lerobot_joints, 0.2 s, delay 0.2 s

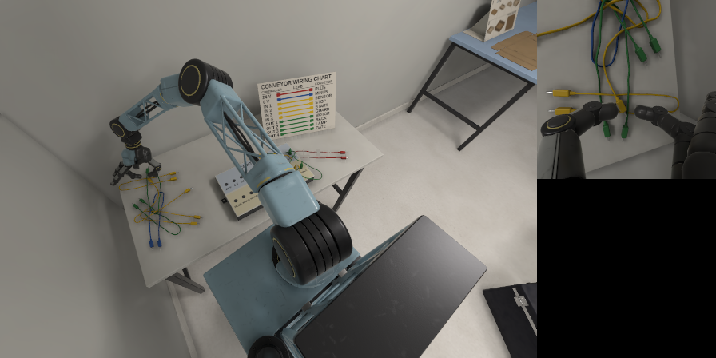R joints 8 76 44 70 -36 53 -37, 818 278 57, -14 23 -96, 35 92 17, 24, tips 0 -25 158, 30 125 157, 0 22 160, -30 125 157. Torso joints 632. Base. Head -37 58. Camera -4 162 970, 43 -32 -85, -60 -80 0
{"j1.pos": 7.8, "j2.pos": 75.7, "j3.pos": 44.1, "j4.pos": 69.7, "j5.pos": -35.7, "j6.pos": 53.2, "j7.pos": -37.2, "grip.pos": 16, "thumb_x.pos": 0.0, "thumb_y.pos": -24.9, "thumb_z.pos": 158.3, "index_x.pos": 30.3, "index_y.pos": 124.8, "index_z.pos": 156.9, "middle_x.pos": 0.0, "middle_y.pos": 22.4, "middle_z.pos": 159.9, "ring_x.pos": -30.3, "ring_y.pos": 124.7, "ring_z.pos": 156.7, "t1.pos": 632.4, "forward.pos": 0.0, "left.pos": 0.0, "turn_left.pos": 0.0, "pan.pos": -37.0, "tilt.pos": 57.8}

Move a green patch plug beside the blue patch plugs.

{"j1.pos": 2.5, "j2.pos": 71.8, "j3.pos": 39.7, "j4.pos": 74.8, "j5.pos": -39.6, "j6.pos": 50.0, "j7.pos": -31.7, "grip.pos": 16, "thumb_x.pos": 0.0, "thumb_y.pos": -25.4, "thumb_z.pos": 158.5, "index_x.pos": 30.3, "index_y.pos": 124.9, "index_z.pos": 156.5, "middle_x.pos": 0.0, "middle_y.pos": 22.5, "middle_z.pos": 159.7, "ring_x.pos": -30.3, "ring_y.pos": 124.4, "ring_z.pos": 157.2, "t1.pos": 632.5, "forward.pos": 0.1, "left.pos": 0.0, "turn_left.pos": 0.0, "pan.pos": -37.0, "tilt.pos": 57.8}
